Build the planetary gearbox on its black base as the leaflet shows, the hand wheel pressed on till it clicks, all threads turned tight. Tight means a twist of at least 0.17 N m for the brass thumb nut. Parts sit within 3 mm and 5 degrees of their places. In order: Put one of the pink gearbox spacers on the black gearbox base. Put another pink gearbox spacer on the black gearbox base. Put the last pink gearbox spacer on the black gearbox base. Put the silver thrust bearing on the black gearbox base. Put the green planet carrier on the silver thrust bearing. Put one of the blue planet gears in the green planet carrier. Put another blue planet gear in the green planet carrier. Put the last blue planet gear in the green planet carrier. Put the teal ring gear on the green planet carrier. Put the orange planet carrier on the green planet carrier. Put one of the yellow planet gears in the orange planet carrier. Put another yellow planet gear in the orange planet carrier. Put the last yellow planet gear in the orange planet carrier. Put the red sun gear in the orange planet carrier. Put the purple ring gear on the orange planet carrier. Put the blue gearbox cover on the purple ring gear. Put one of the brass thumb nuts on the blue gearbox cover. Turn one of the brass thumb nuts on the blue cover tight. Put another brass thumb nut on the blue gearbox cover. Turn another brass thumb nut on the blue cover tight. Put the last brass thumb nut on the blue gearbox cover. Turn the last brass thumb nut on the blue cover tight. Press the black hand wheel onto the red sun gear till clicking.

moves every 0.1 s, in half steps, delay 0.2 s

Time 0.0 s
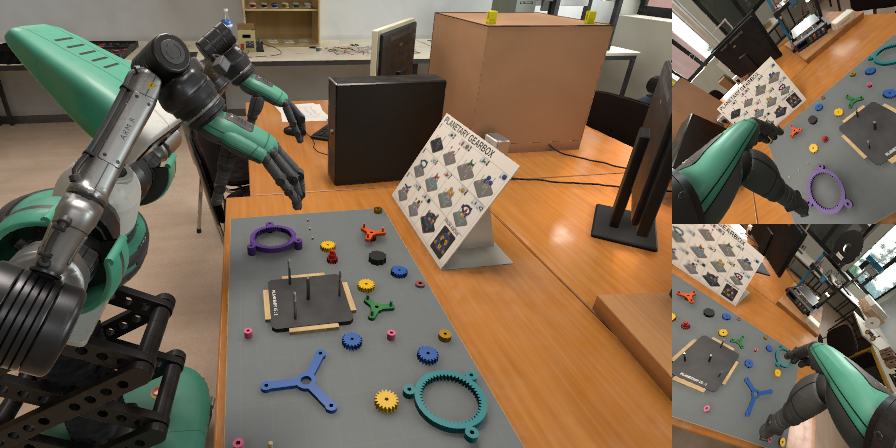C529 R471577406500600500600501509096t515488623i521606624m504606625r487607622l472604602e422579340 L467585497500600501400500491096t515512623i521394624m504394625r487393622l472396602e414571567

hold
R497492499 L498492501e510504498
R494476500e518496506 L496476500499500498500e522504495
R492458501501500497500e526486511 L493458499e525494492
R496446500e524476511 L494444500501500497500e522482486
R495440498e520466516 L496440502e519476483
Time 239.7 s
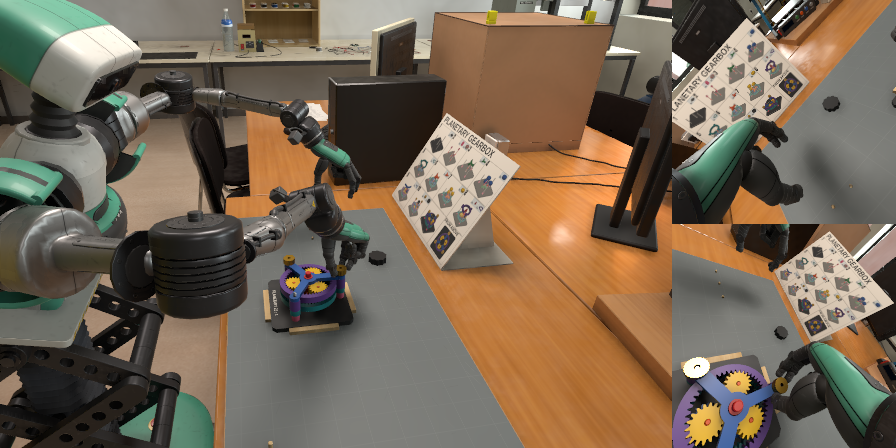C529 R504638449500600499556501583023t515528624i524566626m506566625r490542558l478541552e465569352 L501631525500600501401499512067t515494624i524412625m506413625r490460566l479461560e397574554

R502500499500418500500r500499503l500500502
R500502500500408500500
R500498500500398500500r500500502
R500500500500388500500l500500502
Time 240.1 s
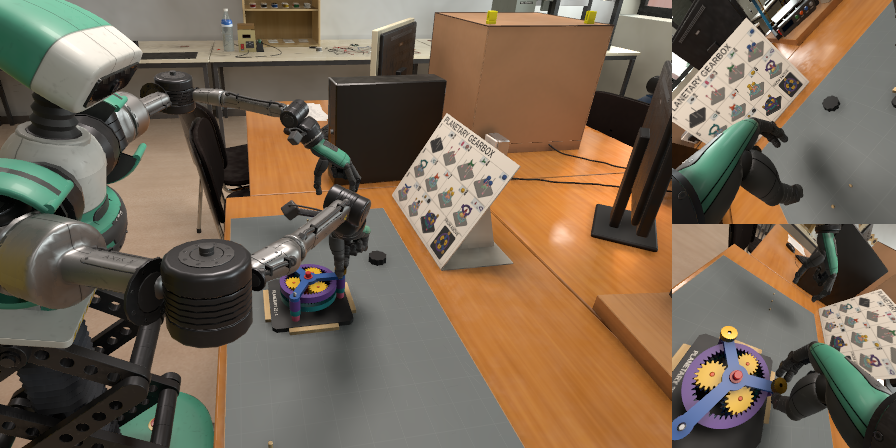C529 R504638449499600498502502600023t515527624i524566626m506566625r490541562l478541555e466579353 L501631525499600501401499512067t515494624i524412625m506413625r490460566l479461560e397575554

R500500500500380500500m500500501r500500502e512510625
R499500503500378500500r500500502
R499498503500386500500l500500501
R496498500498424501500l500500501
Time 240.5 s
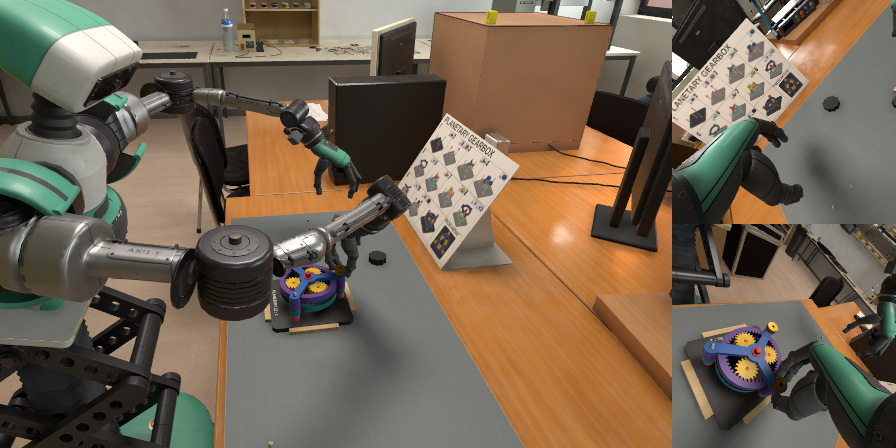C529 R505638449500600499428500570023t515528624i524566626m506566625r490541564l478540557e469586371 L501631525500600501401499512067t515494624i524412625m506413625r490460566l479461560e397574554

Rl501499502
R501498497497494497500
hold
Rt500503500i500496500m500497500r500500501l500499501
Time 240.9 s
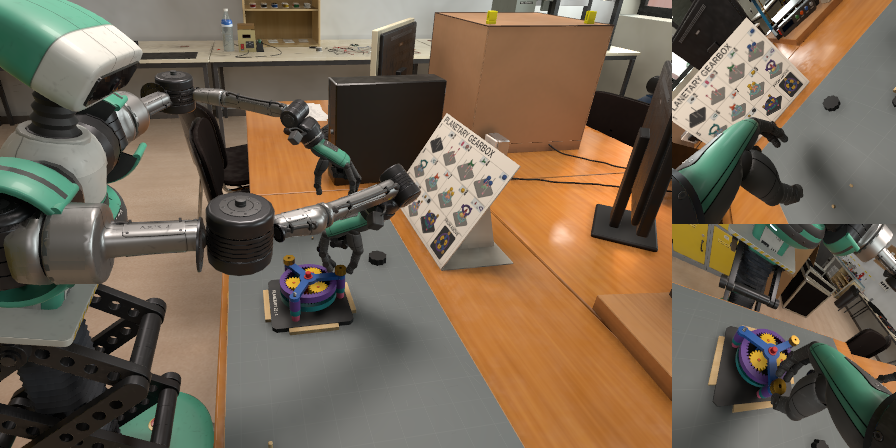C529 R504637449499600499405499532024t515527624i524566626m506566626r491541565l479540558e467584393 L501631525500600501401499512067t515494624i524412625m506413625r490460566l479461560e397574554

R502500499499506498500t500504499i500497499m500498499
R502500499498516496500t501514496i499492497m500493497r499500499l500500499
R501502497498554496500t503525491i498488495m499489495r499500497l501500497e516500419
R502500499499594498500t503529488i498485494m499487494
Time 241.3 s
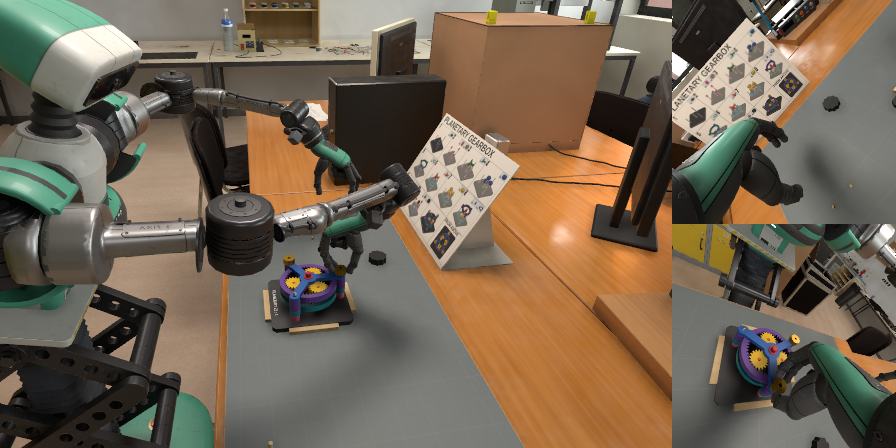C529 R505637449500600498406501535020t515529624i524564626m506564625r491541566l479539560e467584393 L501631525500600501401499512067t515494624i524412625m506413625r490460566l479461560e397574554

R501498497502618499500t504531487i497483494m499486494r500500497l501500497e504502351
R499498498504624498500t504531486m500485493r500500497
R500498500504614498500i497483494l500500498e485478387
R500498500504604498500r500500497l500500498e484456420
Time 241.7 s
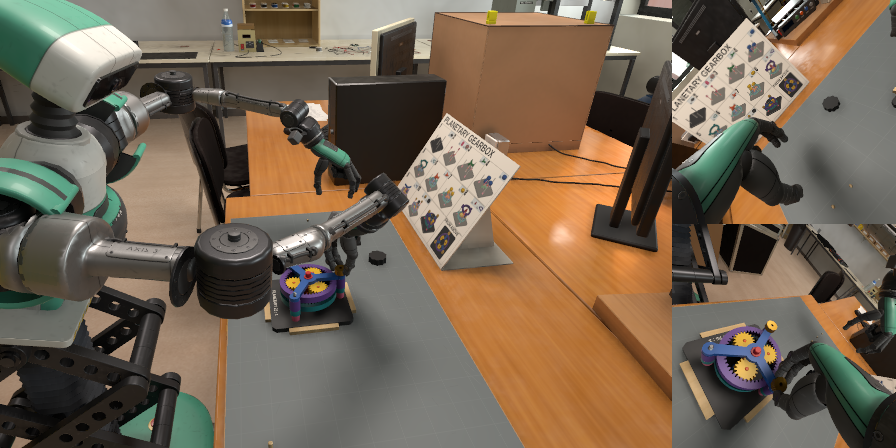C529 R505638449501600497448503585015t515532623i524563625m506562624r490540562l479539556e469585371 L501631525499600501401499512067t515494624i524412625m506413625r490460566l479461560e397574554

R500498500504594498500t504529488i497484494m499487494l500501498
R498498501504586498500t504526490i496486495m498488495r500501497l500501498
R498498501502580499500t504524491i496487496m498489495l500501498e492448486
R500500500502580499500t503521492i497488496m499490496r500501498e496468495
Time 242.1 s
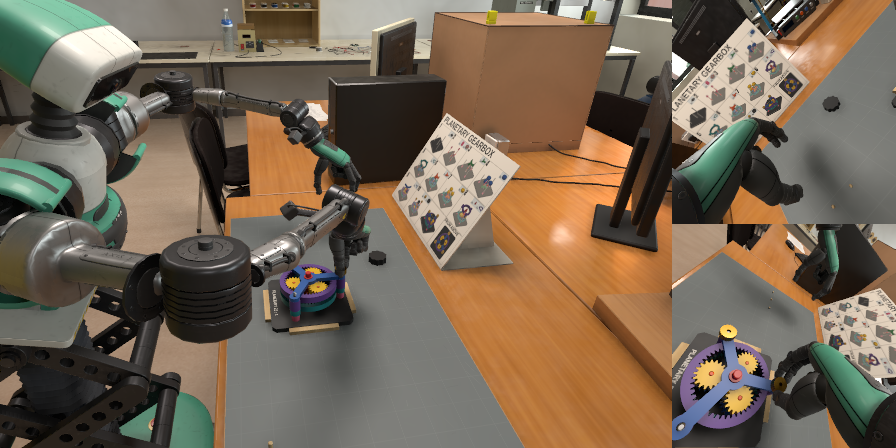C529 R505638449501600498518502598015t515532624i525562625m507562624r490540559l479540553e466578353 L501630525500600501401499512067t515494624i524412625m506413625r490460566l479461560e397574554

R500500500502584499500t503520493i498488496m500491496r500501498l500501499
R500500500502590499500t503519493l500501499
R501500502500598500500t503520493r500501499l500501499
R503500501500610500500t503521492r500502499
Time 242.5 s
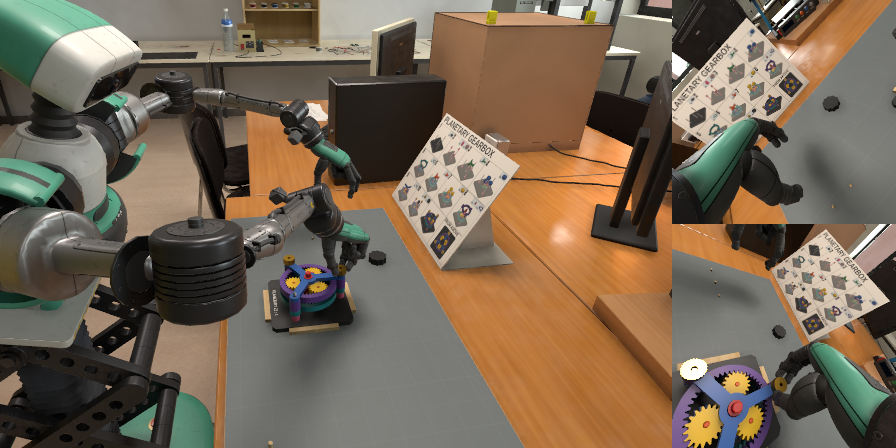C529 R504638449501600499570500571016t515531624i524563625m506562624r490542557l478541551e465571351 L501631525500600501401499512067t515494624i524412625m506413625r490460566l479461560e397574554

R503500501500620500500t503524490i498486495m500490495e518502590
R503500501499626498500t503526490m500489495
R503500501499626498500t504528489i498485495m499489495e508516612
R502498499499626498500t505530488i497486495m499488495
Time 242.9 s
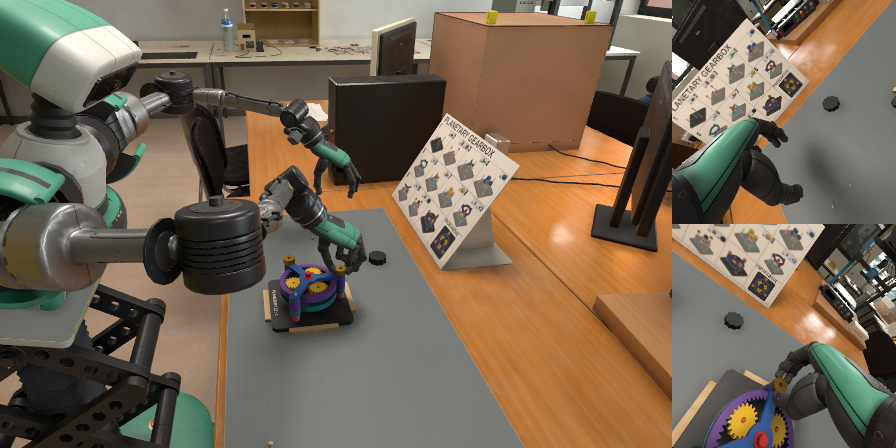C529 R505638449500600500600500500016t515531624i524562625m506562624r490543556l478542551e468571363 L501631525500600501401499512067t515494624i524412625m506413625r490460566l479461560e397574554

R502498499500626500500t505529488i497487495m499489495e492528610
R502500499498626501500t506527490i497489496m500490496e483518609
R502498499498604501500t506525491m500491496
R499498498498556501500t506524491i499490496m500492496
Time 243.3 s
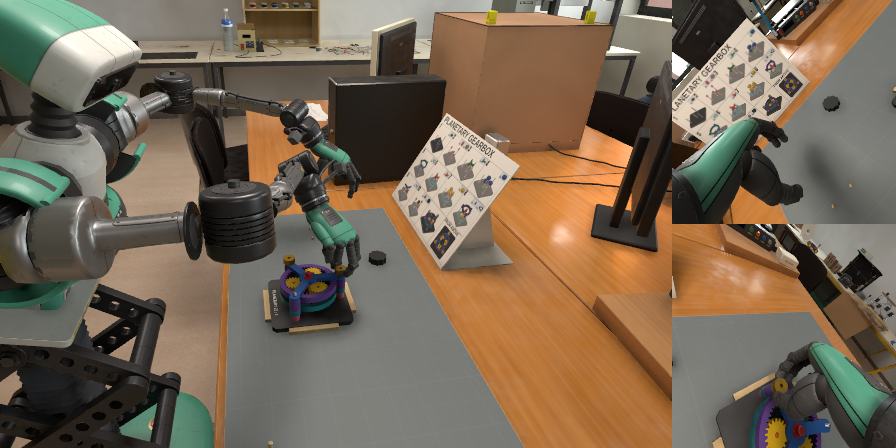C529 R505638449502600500563499422015t513531624i523561625m505561624r490544556l478542551e469575385 L501631525500600501401499512067t515494624i524412625m506413625r490460566l479461560e397574554

Rt506522492m500492496
R501500497501504502500t506521493i499491497
Rt505522492i498490496
Rt505524491m500491496
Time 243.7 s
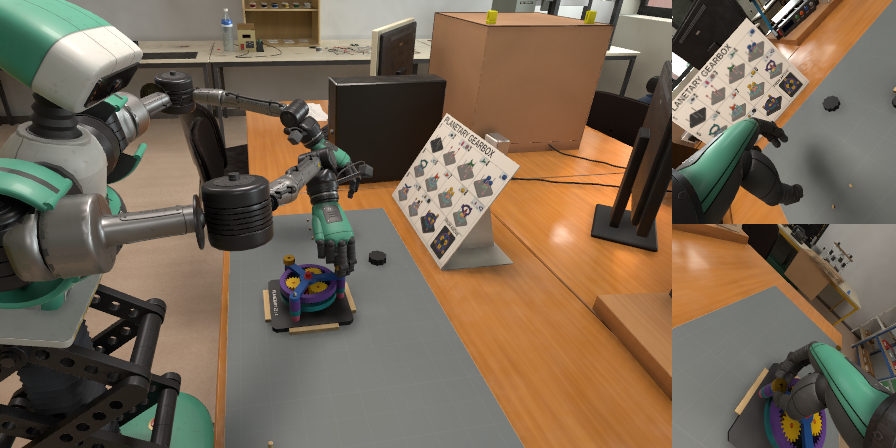C529 R505637449502600499532498405016t514531624i524561625m506562624r490544556l478542551e466577396 L501631525500600501401499512067t515494624i524412625m506413625r490460566l479461560e397575554

R501498497498498501500t503513496i499494498m500495498
R501498497498492501500t500501500i500499500m500499500
R502498499499468503500t500499500i500501500m500501500e503472481
R502500499499424503500t500499500i500502500m500502500
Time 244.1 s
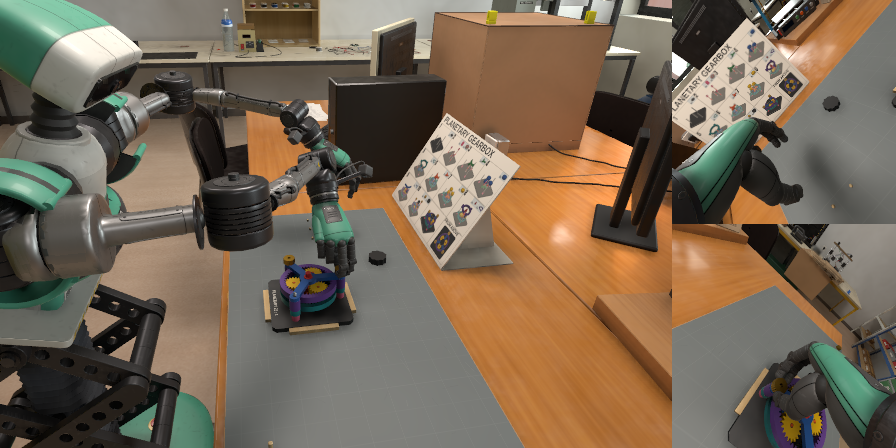C529 R505637449503600498532498405017t514530624i524562625m506562624r490544556l478542551e466577396 L501631525500600501401499512067t515494624i524412625m506413625r490460566l479461560e397574554

R499500498499392503500t500499500
R497500497499380503500
R498500496499378503500
R498500496499378503500t500501499e497482390
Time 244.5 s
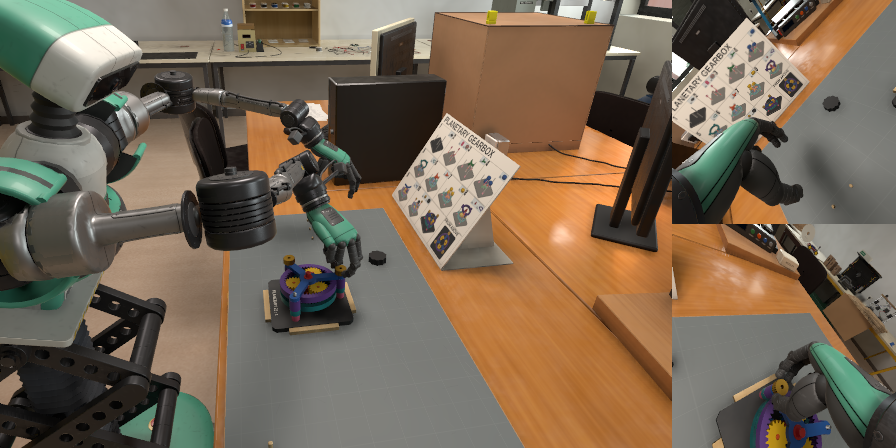C529 R505638449502600499579498438022t514527624i524563625m506564624r490544556l478542551e468571387 L501631525500600501401499512067t515494624i524412625m506413625r490460566l479461560e397574554

R499500498498378501500
R497498499498378501500t500502499e484494400
R499498498498384501500
R500498500501400502500t501499501i500502501m501501501r500497507l501498506
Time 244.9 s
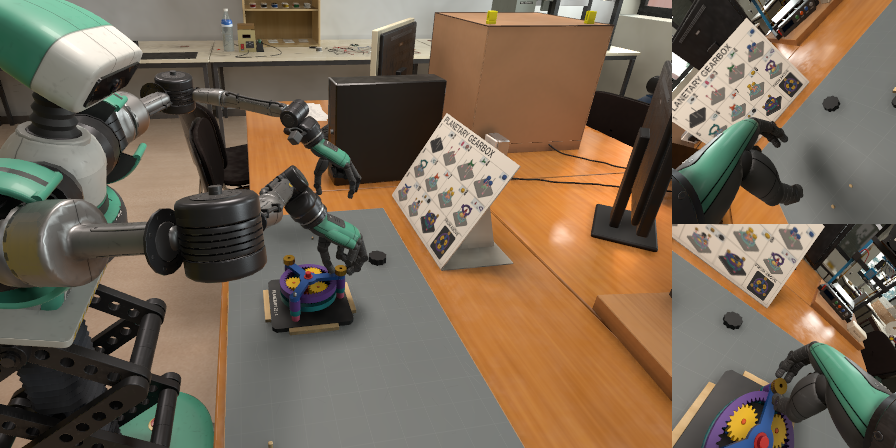C529 R505638449501600498598499521022t514527623i524564625m506564624r490544556l478542551e468568365 L501631525500600501401499512067t515494624i524412625m506413625r490460566l479461560e397574554

R502498499501414502500t502505500i499498500m500498500r500497509l501498508e490510461
R502498499501420502500t502511497i499494498m500495498r500498505l501499504
R503498501501422502500t500499501i500501500m500502500r500499503l501499503
R503498501501424502500r500500502l500500502
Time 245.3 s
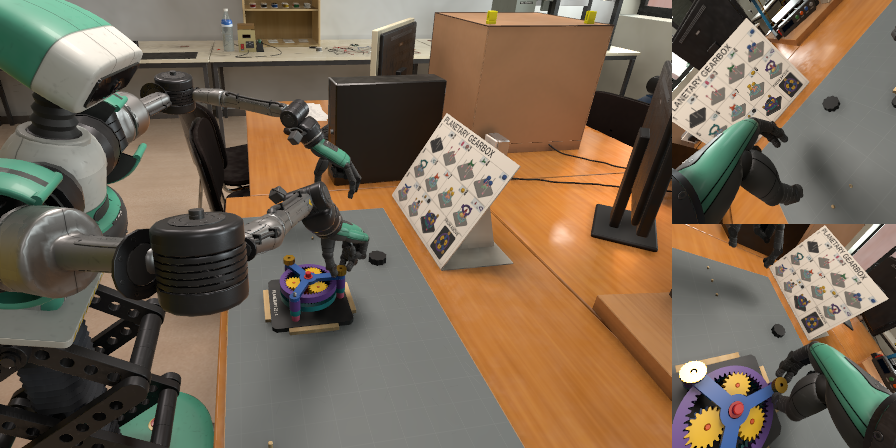C529 R504638449501600498560501580020t515530624i524564625m506564625r490540563l479540557e465569352 L501631525500600501401499512067t515494624i524412625m506413625r490460566l479461560e397574554

R503498501501420502500t499497501i500503500m501504501l500500502e505560513
R502500499499412503500i500501500m500501500r500500502l500500501
R500502500500404500500
R498502501500396500500
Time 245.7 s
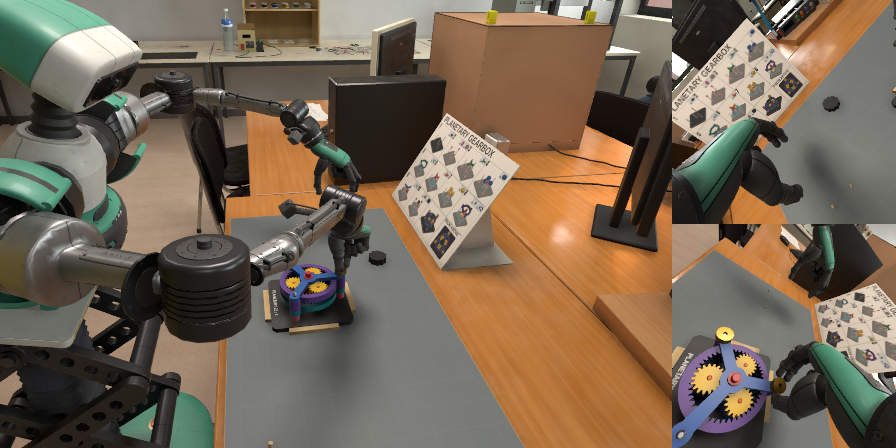C529 R505638449500600498508502600024t515527625i524566625m507567625r490540565l479539559e466577352 L501630525500600501401499512067t515494624i524412625m506413625r490460566l479461560e397574554

R500500500498386501500t500501500
R500498500498378501500e510500637
R498498501498378501500
R498498501500412500500
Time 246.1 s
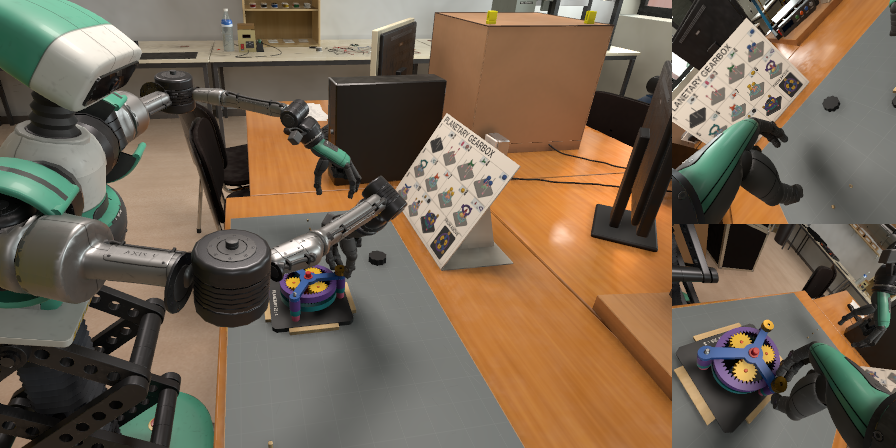C529 R505638449500600498436502577024t515527625i524566625m506566625r490540566l479539559e469585368 L501631525500600501401499512067t515494624i524412625m506413625r490460566l479461560e397574554

R498496501497460499500 L500496500499500498500
hold
hold
hold
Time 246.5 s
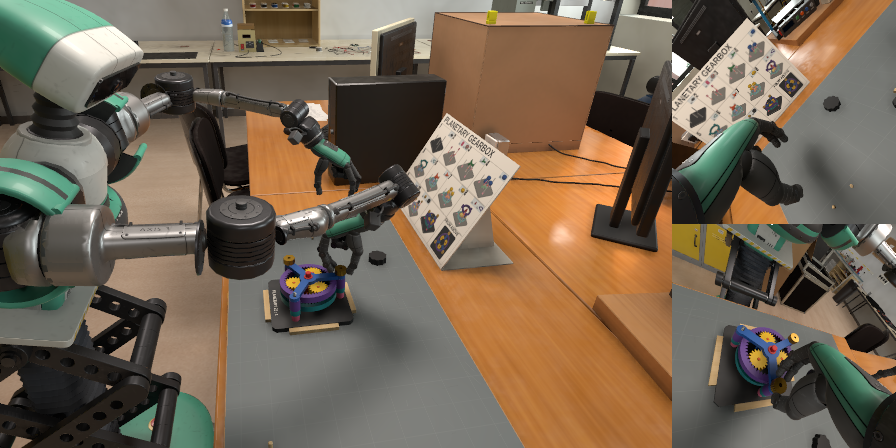C529 R505637449500600499407501536024t515528625i524566625m506566625r490540566l479539559e468584390 L501631525500600501401500512067t515494624i524412625m506413625r490460566l479461560e397575554

R500500500500500500500
R500500500500502500500t500504500i500497500m500497500
R500500500501506502500i500495500m500496500
R500500500501524502500t500501499i500496500m500496500
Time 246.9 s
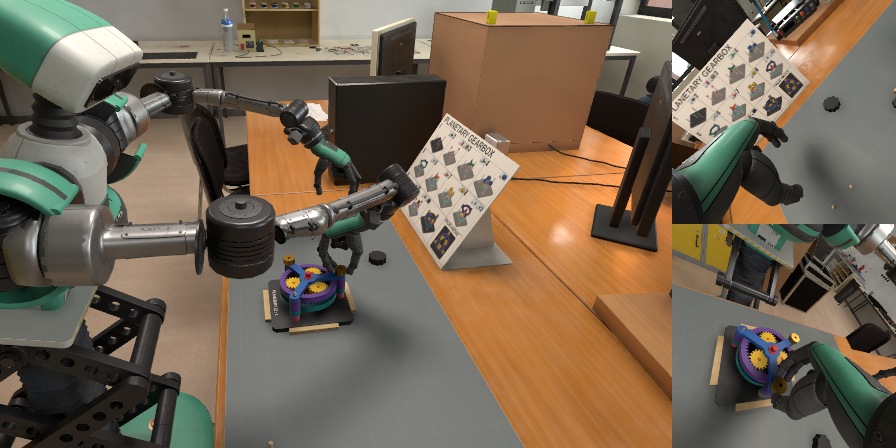C529 R505638449501600498407501536023t515528625i524566625m506566625r490540566l479539559e468584391 L501631525500600501401500512067t515494624i524412625m506413625r490460566l479461560e397575554

R501500502500566500500t501510497i499497499m500497499r500500499e509504409
R500500500499604498500t502523492i498491497m500493497r500500497l500500498
R499498498502620499500t504534486i497485494m499488494e497496354
R499498498504620498500t505534485i497483493m499487493r500500497l501500497
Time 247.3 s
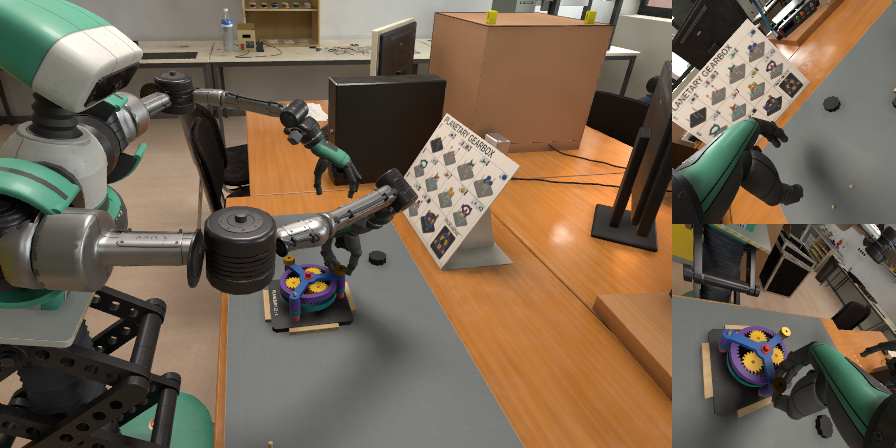C529 R505638449500600497423502564018t515530624i524564625m506563625r490540566l479539559e469585383 L501631525500600501401500512067t515494624i524412625m506413625r490460566l479461560e397575554

R498498501504610498500i497482493m499486493r500500497e484468400 L498500501
R499498503504598498500t505531487m500487494r500500497l501501498e484450431
R499498503503590501500t505530487i497484494m501488495r500500497l500500498
R499498503503584501500t504527489i498486495m501490496r500500497l500500498
